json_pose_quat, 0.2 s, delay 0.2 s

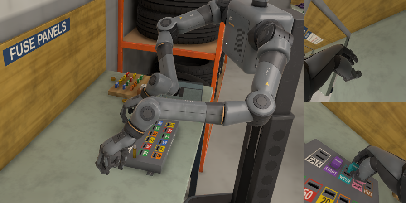R 558 47 93, 0 1 -100, 90 -43 0, 23, tips 16 28 123, 25 68 124, 6 68 124, -14 42 56. L 668 436 168, -1 1 -100, -98 -17 1, 30, tips 17 -24 124, 26 -70 125, 6 -70 124, -13 -40 67. Base. Camera 740 1327 872, -18 -87 -46, -98 18 5
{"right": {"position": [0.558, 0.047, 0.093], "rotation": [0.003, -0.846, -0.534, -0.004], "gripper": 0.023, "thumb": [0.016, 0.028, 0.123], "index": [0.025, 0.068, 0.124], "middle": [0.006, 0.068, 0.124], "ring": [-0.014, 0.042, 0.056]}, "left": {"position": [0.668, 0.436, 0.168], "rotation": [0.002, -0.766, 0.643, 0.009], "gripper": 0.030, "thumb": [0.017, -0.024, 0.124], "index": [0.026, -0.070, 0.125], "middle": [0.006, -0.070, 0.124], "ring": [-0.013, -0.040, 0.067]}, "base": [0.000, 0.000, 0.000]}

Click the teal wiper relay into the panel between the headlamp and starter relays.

{"right": {"position": [0.558, 0.046, 0.088], "rotation": [0.003, -0.846, -0.534, -0.006], "gripper": 0.009, "thumb": [0.022, 0.066, 0.104], "index": [0.023, 0.047, 0.117], "middle": [0.006, 0.047, 0.115], "ring": [-0.013, 0.042, 0.056]}, "left": {"position": [0.667, 0.436, 0.168], "gripper": 0.031, "thumb": [0.017, -0.023, 0.124], "index": [0.025, -0.071, 0.125]}}
